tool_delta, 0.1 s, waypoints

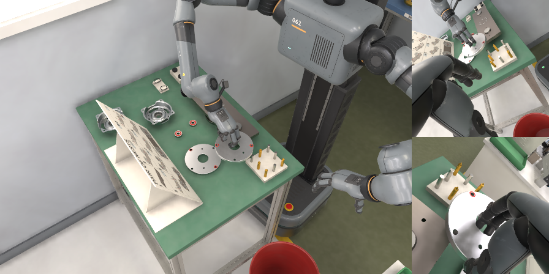R 52 1028 817, -2 100 1, 63 2 -78, 47, tips 16 14 123, 26 78 125, 6 77 125, -13 41 57. L 352 883 487, 0 100 0, 68 0 -73, 96, tips 17 13 122, 29 -106 123, 6 -107 125, -18 -107 121. Base. Camera 1124, -2 78 62, 100 3 0

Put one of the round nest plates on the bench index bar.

R560450489500501504486t504528495i499484497m500486496r500500500 L500500499500500499500 B500500500
